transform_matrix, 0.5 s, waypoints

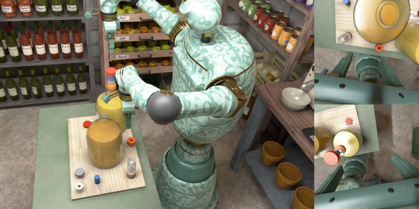R 402 -253 414, 0 0 -100, 0 -100 0, 110. L 385 78 256, 0 1 -100, -10 -100 -1, 62. Base. Camera 557 887 1068, -26 -71 -66, -96 27 8
right matrix: 1.000 0.000 -0.004 0.402 0.000 -1.000 -0.001 -0.253 -0.004 0.001 -1.000 0.414; gripper: 0.110
left matrix: 0.995 -0.096 -0.002 0.385 -0.096 -0.995 0.006 0.078 -0.003 -0.006 -1.000 0.256; gripper: 0.062
base: 0.000 0.000 0.000

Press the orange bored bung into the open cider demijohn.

right matrix: 1.000 0.000 -0.004 0.402 0.000 -1.000 0.000 -0.253 -0.004 0.000 -1.000 0.414
left matrix: 0.987 -0.160 -0.002 0.340 -0.160 -0.987 0.002 0.021 -0.002 -0.002 -1.000 0.133
